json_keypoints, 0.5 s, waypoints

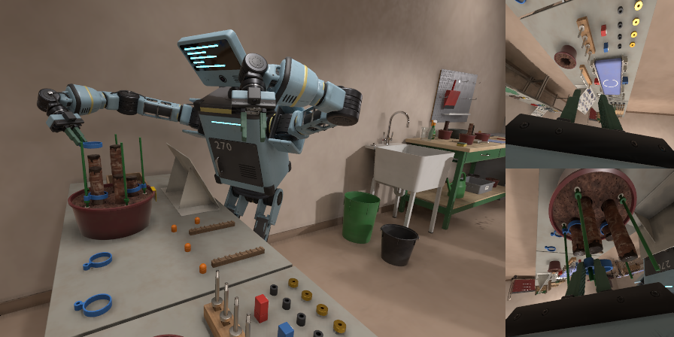R 566 -396 1101, -13 70 -70, -98 -18 0, 17. L 558 372 1206, 52 37 -77, -57 82 0, 34. Base. Camera 1142 713 1301, -84 -49 -25, -51 86 4
{"right": {"points": [581.3, -479.7, 1185.0, 583.9, -392.5, 1100.5, 547.8, -399.1, 1100.7]}, "left": {"points": [495.7, 328.5, 1298.4, 543.1, 394.5, 1206.1, 573.7, 350.4, 1205.9]}, "base": [0.0, 0.0, 0.000]}

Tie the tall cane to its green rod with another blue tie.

{"right": {"points": [581.9, -482.8, 1084.3, 576.4, -397.0, 999.9, 556.8, -400.6, 999.9]}, "left": {"points": [495.6, 328.4, 1298.5, 543.1, 394.4, 1206.3, 573.7, 350.3, 1206.1]}, "base": [0.0, 0.1, 0.000]}
